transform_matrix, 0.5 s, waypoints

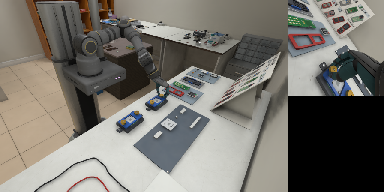R 470 182 840, 0 0 -100, 97 26 0, 16, tips 12 24 104, 20 52 105, 5 54 105. Base. Camera 830 -397 1315, -52 62 -59, 74 67 4
matrix: -0.258 0.966 -0.001 0.470 0.966 0.258 -0.004 0.182 -0.004 -0.002 -1.000 0.840; gripper: 0.016; thumb: 0.012 0.024 0.104; index: 0.020 0.052 0.105; middle: 0.005 0.054 0.105
base: 0.000 0.000 0.000

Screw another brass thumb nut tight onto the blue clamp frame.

matrix: -0.255 0.967 -0.004 0.470 0.967 0.255 -0.003 0.182 -0.002 -0.005 -1.000 0.841; gripper: 0.029; thumb: 0.012 0.017 0.104; index: 0.019 0.061 0.105; middle: 0.005 0.061 0.106
